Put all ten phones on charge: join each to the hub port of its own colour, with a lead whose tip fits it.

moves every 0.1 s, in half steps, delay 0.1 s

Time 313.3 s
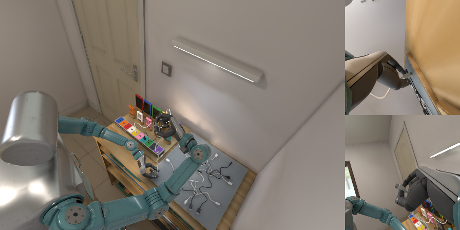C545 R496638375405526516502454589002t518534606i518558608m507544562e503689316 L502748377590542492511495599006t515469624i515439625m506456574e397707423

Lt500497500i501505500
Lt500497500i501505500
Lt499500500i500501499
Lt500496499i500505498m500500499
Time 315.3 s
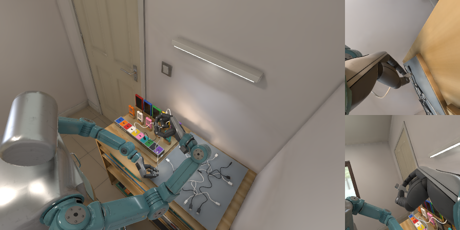C545 R496638375405526516502454589002t518534606i518558608m507544562e503689316 L502744376590543509491497600000t515465624i516444625m507455563e394709423

L500486496498480499500
L499480491498472499500
L500472494499464502500
L502472496499460502500
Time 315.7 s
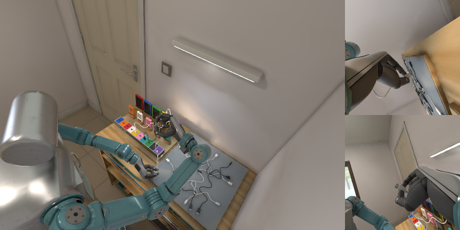C545 R496638375405526516502454589002t518534606i518558608m507544562e503689316 L502740375587544524474499597000t515465624i516444625m507455563e389717413

L502472496497460501500
L500470496497462501500
L496464498498464504500e504512424
L492454508498470506500e512502466
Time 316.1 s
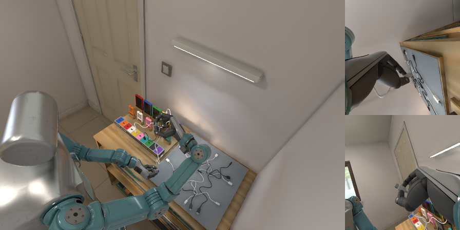C545 R496638375405526516502454589002t518534606i518558608m507544562e503689316 L501733375574547548446500584000t515465624i516444625m507455563e386726388

L485440520495478507500e521492513
L478424532492486508500e526482558
L471414540492492508500e532468589
L469410543492496510500e538454607
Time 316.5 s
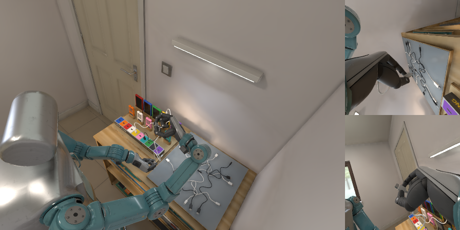C545 R496638375405526516502454589002t518534606i518558608m507544562e503689316 L497720381566552554436501577000t515465624i516444625m507455563e390724392

L468414545493496512500e538444607
L472422541494498510500e534438596
L476436531494498508500e525444575
L485456522e516458550
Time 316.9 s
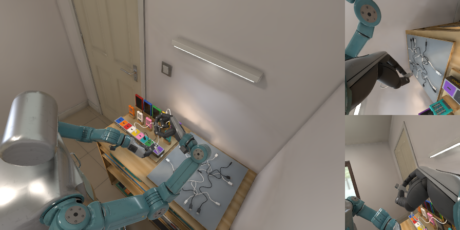C545 R496638375405526516502454589002t518534606i518558608m507544562e503689316 L491703389561559553434500575000t515465624i516444625m507455563e397713414

L492476514497500503500e508474527
L498490506
hold
hold
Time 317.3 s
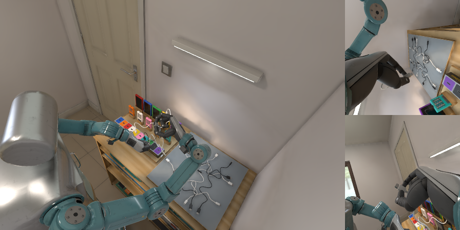C545 R496638375405526516502454589002t518534606i518558608m507544562e503689316 L489698392559562552434500575000t515465624i516444625m507455563e399707421

hold
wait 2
R503502499499500497500 L500498500502500501500
R505506498499500493500 L500494500504500502500
R509512495498498488500 L499490497506502502500
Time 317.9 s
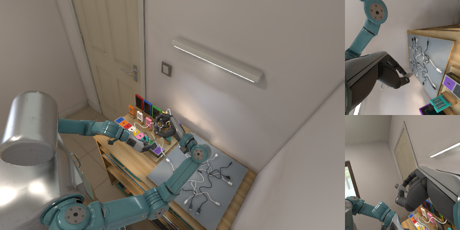C545 R496638375405527516502454589002t518534606i518558608m507544562e503689316 L489698392559561552434500575000t515465624i516444625m507455563e399707421

R513518495496498483500 L499484497507504503500
R518522492497496477500 L497478497511504505500e523468518
R522526489496496472500 L497474497513504505500e527454529
R526532489494496467500e525466476 L497470497517506507500e529454523
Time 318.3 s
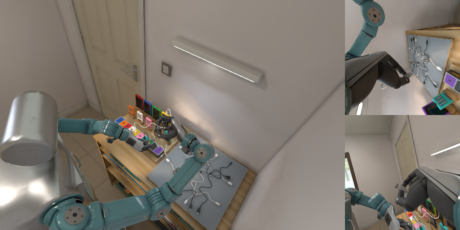C545 R499642374409539514495456590002t518534606i518558608m507544562e505685314 L489695391559560554436494576000t515465624i516444625m507455563e403703423

R529536488493494465500e531460463 L498466495517506507500
R528538485494494463500e530456458 L499464493518506508500
R528538485494494463500e525458461 L498464495518506508500e531448513
R527538487494494463500e522460463 L496464494518506508500e528436520
